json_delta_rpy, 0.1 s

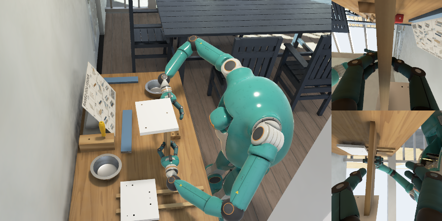R 362 -133 193, -12 87 -47, -98 -17 -5, 88, tips 0 -56 146, 12 49 147, -12 49 147. L 409 11 144, 2 -100 1, 100 2 -1, 11, tips 0 13 144, 12 -15 146, -12 -15 146. Base. Camera 568 958 1283, -11 -72 -68, -99 12 4

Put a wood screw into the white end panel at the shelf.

{"right": {"position": {"x": 2.1, "y": -6.0, "z": -17.7}, "rotation": {"roll": -5.3, "pitch": -0.6, "yaw": 1.7}, "grip": 0.56, "thumb": {"thumb_x": 0.0, "thumb_y": 2.7, "thumb_z": 1.0}, "index": {"index_x": 0.0, "index_y": -3.0, "index_z": -4.0}, "middle": {"middle_x": 0.0, "middle_y": -4.1, "middle_z": -4.0}}, "left": {"grip": 0.00}}
